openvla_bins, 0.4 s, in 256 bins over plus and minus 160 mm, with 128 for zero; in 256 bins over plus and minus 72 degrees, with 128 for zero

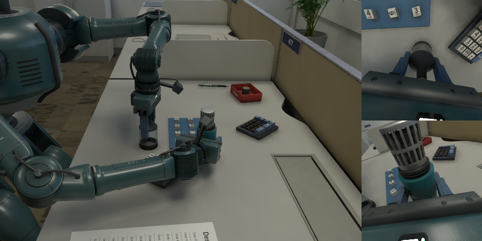R 76 51 954, 33 -21 92, 94 18 -29, 53. L -96 26 991, -3 89 45, -22 44 -87, 52. Base. Camera 528, 2 -89 -45

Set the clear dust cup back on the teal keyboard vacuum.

128 128 128 128 128 128 101 130 102 114 128 128 128 99 128 128 128
